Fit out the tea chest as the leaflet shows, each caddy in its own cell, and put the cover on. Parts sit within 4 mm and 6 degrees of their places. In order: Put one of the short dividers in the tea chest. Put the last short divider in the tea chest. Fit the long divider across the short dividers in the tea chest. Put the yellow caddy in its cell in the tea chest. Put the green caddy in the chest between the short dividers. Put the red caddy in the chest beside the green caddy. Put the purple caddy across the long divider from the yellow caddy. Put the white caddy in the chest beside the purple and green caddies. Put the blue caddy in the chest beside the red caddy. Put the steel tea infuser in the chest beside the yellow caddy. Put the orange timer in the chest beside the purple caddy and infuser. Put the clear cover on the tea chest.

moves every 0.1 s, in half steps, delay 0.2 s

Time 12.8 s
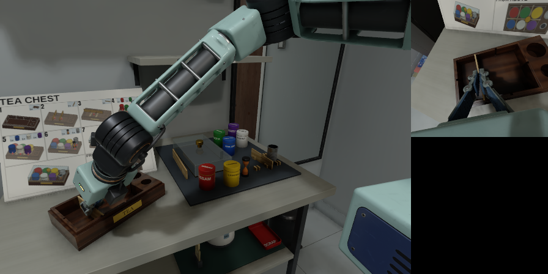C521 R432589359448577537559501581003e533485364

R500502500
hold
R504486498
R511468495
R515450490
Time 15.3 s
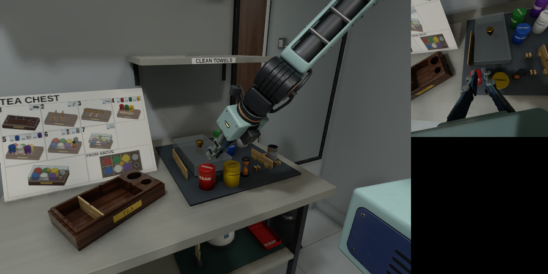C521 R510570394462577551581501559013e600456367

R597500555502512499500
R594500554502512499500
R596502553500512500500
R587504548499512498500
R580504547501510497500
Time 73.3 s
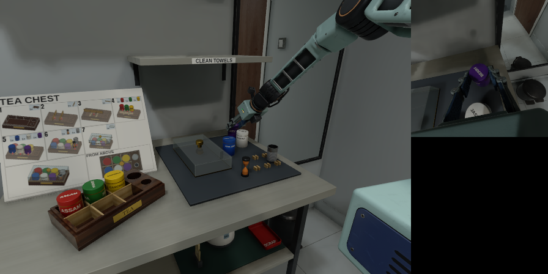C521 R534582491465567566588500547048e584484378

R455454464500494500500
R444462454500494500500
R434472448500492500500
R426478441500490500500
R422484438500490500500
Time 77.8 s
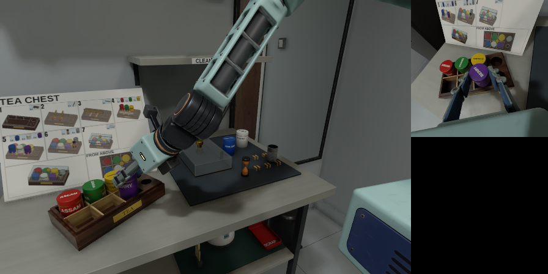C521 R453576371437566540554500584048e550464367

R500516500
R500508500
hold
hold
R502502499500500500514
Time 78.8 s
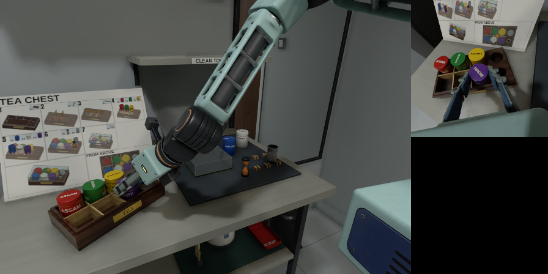C521 R453581371436566541554500584048e549470369

hold
hold
R504488498
R512468492
R523452493e517446485
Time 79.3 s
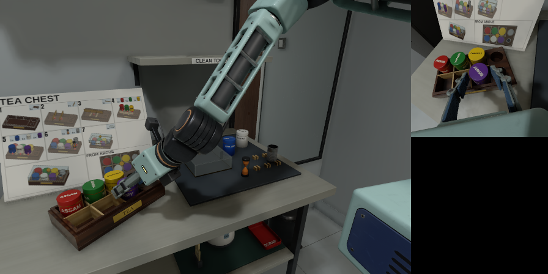C521 R453581371437566540554500584062e549469368

R533446504499504498500e527438482
R546454524499508498500e540446487
R557470547499512498500
R567486567497516499512
R570494577497518499500
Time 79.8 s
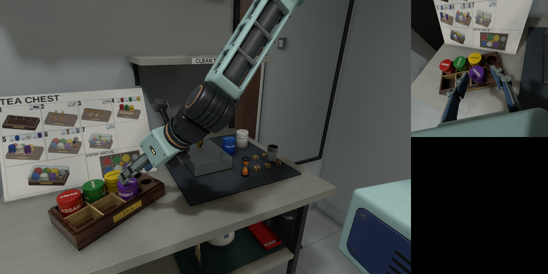C521 R462569373439566543557500582062e558455365

R572498582497520499500
R573500584496520497500
R572500585498520496500
R572500585499520498500
R573500584499520498500
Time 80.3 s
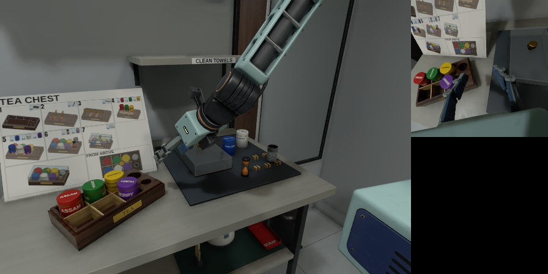C521 R480568392447568550569501572074e571452366

R574500586496520497500
R572500587496520497500e526488494
R574500586499522498500e520490495
R576500585499522498500e519494497
R573500584496520497500
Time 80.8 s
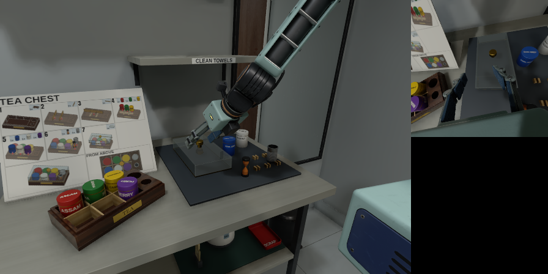C521 R502568418459571558582501557074e583449365

R574500586498520496500
R574500586499520498500
R573500584499520498500
R574500586496520497500
R569500580496520497500
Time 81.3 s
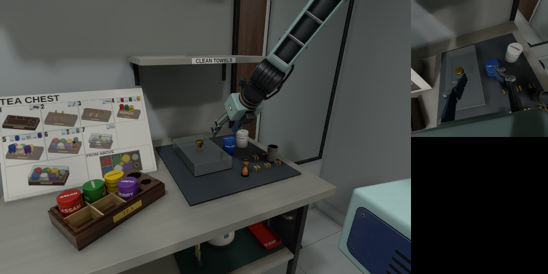C521 R522568441472572563592501540074e586449365

R564500575499518498500
R553502561499516498500
R538504546499512498500
R521506530
R509510513502502499500
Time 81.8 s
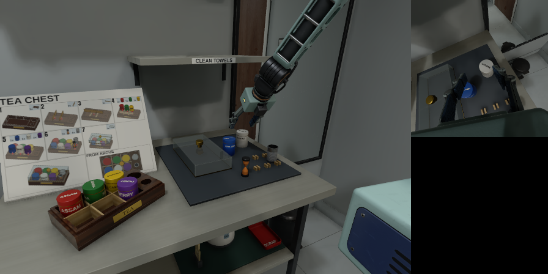C521 R538568459482574564597501526074e583450366

R504508504502502499500
R500504500
hold
hold
hold
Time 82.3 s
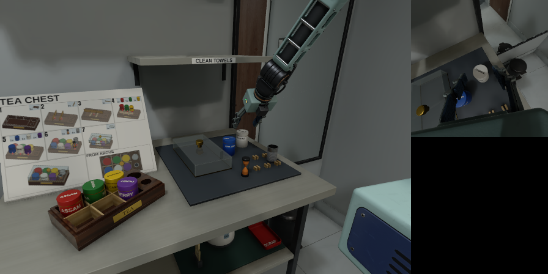C521 R541570464485574565597500523074e581453368

hold
R498516505
R497530513
R497538517
R496536515
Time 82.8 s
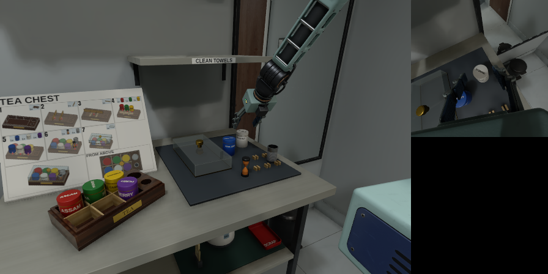C521 R541571464485574565597500523074e581454368

R496532511
R497524508
R499514507
R500508504
R499504503
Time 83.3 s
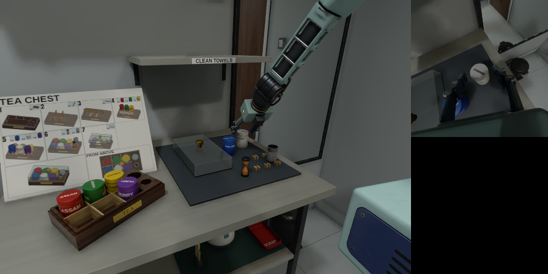C521 R540581468485574565597500523074e581463373

hold
hold
R500500500500500500467
hold
hold
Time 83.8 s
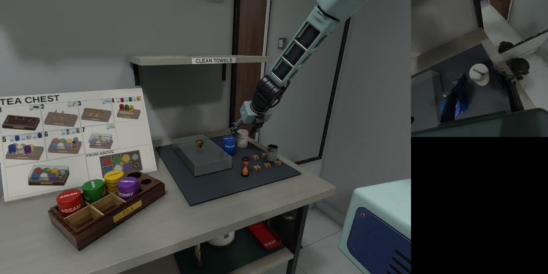C521 R540581468485574565597500523074e581464373

hold
hold
hold
hold
hold
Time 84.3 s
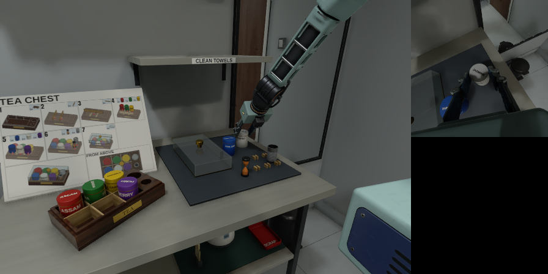C521 R540581468485574565597500523049e581464373

R499478498500500500490
R498456496
R497440490
R491438482e470442468
R485438470e470438462
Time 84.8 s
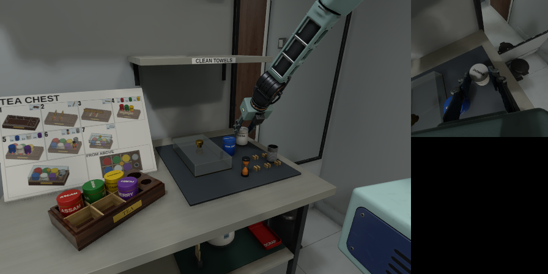C521 R540577468485574565597500523048e580460371

R479444454499502498500e476440461
R474454439e486444462
R465462426500502500500e490448462
R462476419
R458484411
